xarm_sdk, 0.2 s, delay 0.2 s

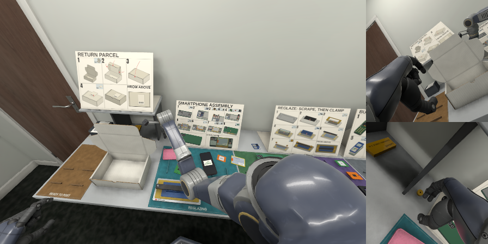R 643 -218 97, -2 4 -100, 93 -37 -3, 38, tips 15 20 124, 24 73 125, 6 73 126, -10 40 66, -21 39 60. L 430 280 173, 65 -51 -57, -45 35 -82, 42, tips 15 -8 118, 15 -86 119, 7 -44 74, -10 -40 66, -21 -39 60. Base. Head -30 40. Camera 107 -42 663, 66 -38 -65, -50 -87 0
right.set_servo_cartesian([643.2, -217.6, 97.4, -178.2, -1.4, 68.0])
right.set_gripper_position(335)
right.move_thumb(15.4, 20.2, 124.1)
right.move_index(23.6, 73.2, 125.4)
right.move_middle(6.3, 73.0, 125.7)
right.move_ring(-9.7, 40.2, 66.2)
right.move_little(-21.4, 39.2, 59.9)
left.set_servo_cartesian([430.4, 280.0, 173.4, -125.0, -0.1, -128.0])
left.set_gripper_position(373)
left.move_thumb(15.3, -7.6, 117.9)
left.move_index(14.8, -86.0, 118.8)
left.move_middle(6.6, -43.6, 73.9)
left.move_ring(-10.0, -40.3, 66.0)
left.move_little(-21.4, -38.9, 59.7)
base.move(0.0, 0.0, 0.0)
head.move(-30.0, 40.1)

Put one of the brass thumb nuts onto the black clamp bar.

right.set_servo_cartesian([670.8, -219.9, 67.9, -180.6, -1.6, 65.5])
right.set_gripper_position(334)
right.move_thumb(15.5, 20.1, 124.1)
right.move_index(23.6, 72.7, 125.5)
right.move_middle(6.2, 73.5, 126.0)
right.move_ring(-9.8, 39.7, 65.9)
right.move_little(-20.9, 39.2, 60.4)
left.set_servo_cartesian([430.6, 279.9, 173.3, -125.0, -0.1, -128.0])
left.set_gripper_position(375)
left.move_thumb(15.2, -7.6, 117.9)
left.move_index(14.8, -86.2, 118.8)
left.move_middle(6.6, -43.2, 73.5)
left.move_ring(-10.0, -40.4, 66.0)
left.move_little(-21.2, -39.4, 59.3)
head.move(-29.9, 40.1)
